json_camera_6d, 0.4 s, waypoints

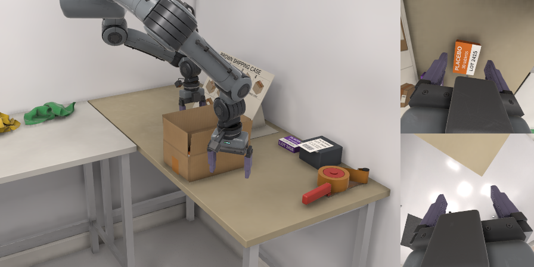R 86 104 1596, 4 85 53, 95 14 -29, 94. L -29 -65 2298, 5 94 32, -87 20 -45, 80. Base. Camera 972, 1 -91 -41
{"right": {"position": [0.086, 0.104, 1.596], "rotation": [0.321, -0.509, 0.798, 0.946, 0.140, -0.292], "gripper": 0.094}, "left": {"position": [-0.029, -0.065, 2.298], "rotation": [0.489, 0.262, -0.832, -0.871, 0.197, -0.450], "gripper": 0.080}, "base": [0.000, 0.000, 0.000]}

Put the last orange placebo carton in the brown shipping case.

{"right": {"position": [0.086, 0.104, 1.596], "rotation": [0.321, -0.509, 0.798, 0.946, 0.140, -0.292], "gripper": 0.094}, "left": {"position": [-0.028, -0.002, 2.328], "rotation": [0.497, 0.260, -0.828, -0.867, 0.199, -0.457], "gripper": 0.080}, "base": [0.000, 0.000, 0.000]}
